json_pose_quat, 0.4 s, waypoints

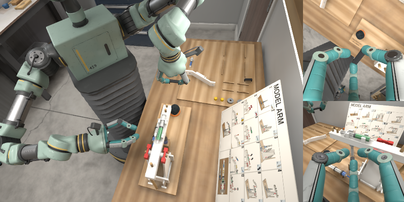R 513 -39 240, 27 94 -23, 80 -35 -49, 20, tips 0 -18 146, 15 9 147, -16 9 147. L 431 191 299, -20 20 -96, 96 26 -14, 31, tips 0 27 146, 13 -8 142, -24 -14 146. Base. Camera 814 -60 799, -55 20 -81, 51 85 -13
{"right": {"position": [0.513, -0.039, 0.240], "rotation": [0.489, -0.727, -0.291, -0.385], "gripper": 0.020, "thumb": [0.000, -0.018, 0.146], "index": [0.015, 0.009, 0.147], "middle": [-0.016, 0.009, 0.147]}, "left": {"position": [0.431, 0.191, 0.299], "rotation": [0.139, -0.610, -0.780, -0.018], "gripper": 0.031, "thumb": [0.000, 0.027, 0.146], "index": [0.013, -0.008, 0.142], "middle": [-0.024, -0.014, 0.146]}, "base": [0.000, 0.000, 0.000]}

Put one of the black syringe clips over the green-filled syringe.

{"right": {"gripper": 0.019, "thumb": [0.000, -0.017, 0.146], "middle": [-0.015, 0.009, 0.147]}, "left": {"position": [0.506, 0.097, 0.297], "rotation": [0.137, -0.606, -0.783, -0.019], "gripper": 0.016, "thumb": [0.000, 0.018, 0.143], "index": [0.013, -0.007, 0.142], "middle": [-0.017, -0.003, 0.142]}}
